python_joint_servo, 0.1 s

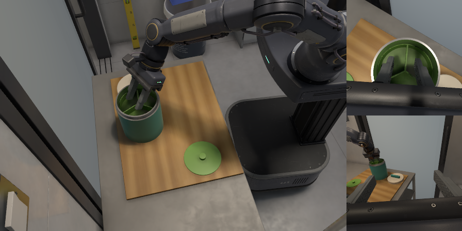R joints 69 -13 -6 144 69 87 29, 292 -272 1121, 85 52 -11, 53 -85 0, 110. L joints 5 46 18 87 100 -50 90, 632 228 946, 46 30 -83, 54 -84 0, 38. Torso joints 534. Base. Camera 531 801 1685, -1 -56 -83, -99 10 -6
right.servo_j([1.196, -0.219, -0.100, 2.516, 1.202, 1.522, 0.511])
right.gripper.move(0.110)
left.servo_j([0.090, 0.803, 0.314, 1.526, 1.738, -0.881, 1.569])
left.gripper.move(0.038)
torso.move(0.534)
base.move(0.000, 0.000, 0.000)

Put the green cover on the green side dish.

left.servo_j([0.114, 0.687, 0.316, 1.640, 1.764, -0.894, 1.602])
